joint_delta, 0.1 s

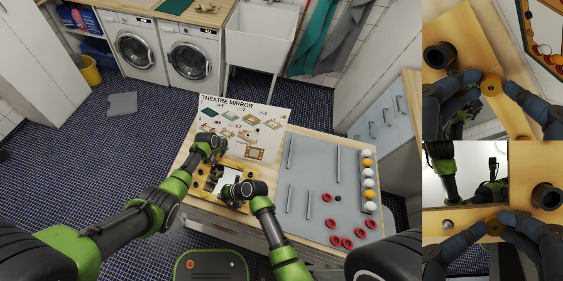R joints -15 -15 98 37 -64 112, 368 -81 43, 0 0 -100, -30 -95 0, 12, tips 0 -14 143, 12 14 145, -12 15 145. L joints -23 24 52 25 -42 139, 591 -34 43, -1 1 -100, 64 -77 -1, 25, tips 0 21 144, 12 -22 146, -12 -21 146. Torso joints 815. Base. Head 0 57. Camera 104 0 967, 54 0 -84, 0 -100 0

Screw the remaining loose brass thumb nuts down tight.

R501498503501500501488t500532480i500476487m500473486 L491490516441530607504t500502501i500499500m500499500 B500500500
